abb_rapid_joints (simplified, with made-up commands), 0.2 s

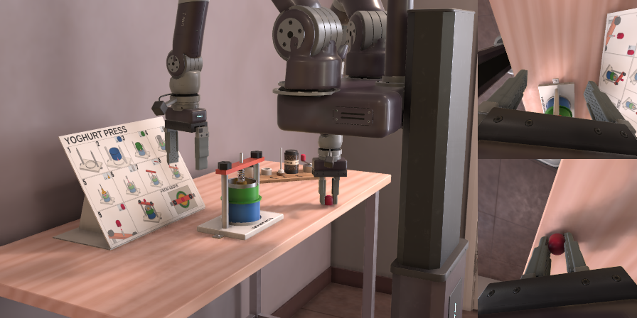R joints 47 43 74 63 -34 0 44, 243 -387 18, 0 0 -100, 84 54 0, 26. L joints -10 29 29 108 1 14 -96, 385 130 213, 0 0 -100, 96 -27 0, 94. Torso joints 936. Base. Camera -441 1308 506, 49 -85 -20, -86 -50 0
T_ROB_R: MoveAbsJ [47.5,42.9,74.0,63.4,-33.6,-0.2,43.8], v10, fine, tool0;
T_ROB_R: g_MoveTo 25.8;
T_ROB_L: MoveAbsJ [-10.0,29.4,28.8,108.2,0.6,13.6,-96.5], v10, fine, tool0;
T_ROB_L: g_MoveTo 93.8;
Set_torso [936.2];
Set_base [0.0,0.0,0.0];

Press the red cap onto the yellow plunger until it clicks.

T_ROB_R: MoveAbsJ [45.5,35.9,74.3,70.0,-33.2,-0.2,43.6], v150, fine, tool0;
T_ROB_R: g_MoveTo 0.0;
T_ROB_L: MoveAbsJ [-9.9,29.4,28.9,108.2,0.7,13.5,-96.7], v10, fine, tool0;
T_ROB_L: g_MoveTo 94.0;
Set_base [0.0,-0.1,0.0];
